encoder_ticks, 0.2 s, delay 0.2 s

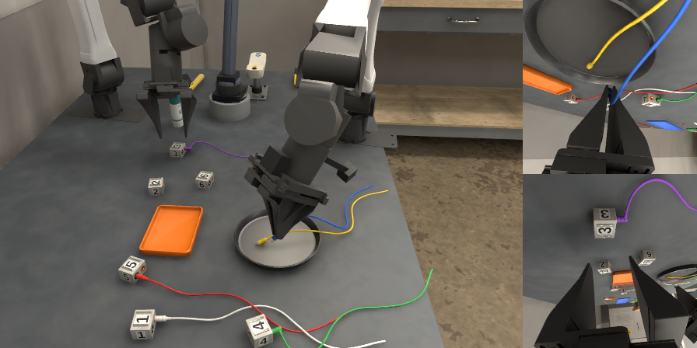R joints 63 -6 125 39 112 42, 227 -52 62, 49 14 -86, -28 96 -1, 47. L joints 8 14 107 31 69 -33, 454 206 50, 37 -42 -83, 72 69 -2, 5. Camera 897 274 464, -80 -17 -57, -21 98 -1
2768,1980,3475,2486,3325,2529,47,2136,2213,3271,2398,2828,1672,5

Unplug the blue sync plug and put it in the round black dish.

2808,1970,3480,2534,3335,2603,47,2136,2213,3271,2398,2828,1672,0
